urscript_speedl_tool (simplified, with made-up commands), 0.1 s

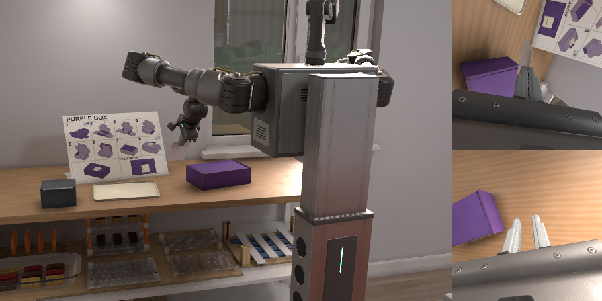R 254 457 2109, -31 89 34, 91 17 39, 20. L -165 451 1944, -29 76 59, -32 -65 68, 0. Base. Camera 647, 1 24 97, 100 -3 0

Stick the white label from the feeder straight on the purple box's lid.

right: speedl(in_tool([0.000, 0.000, 0.000, 0.00, 0.00, 0.00]), a=5)
right: rq_move(209)
left: speedl(in_tool([-0.277, 0.018, 0.014, 0.08, 0.05, -0.08]), a=5)
left: rq_move(254)
set_base([0.000, 0.000, 0.00])
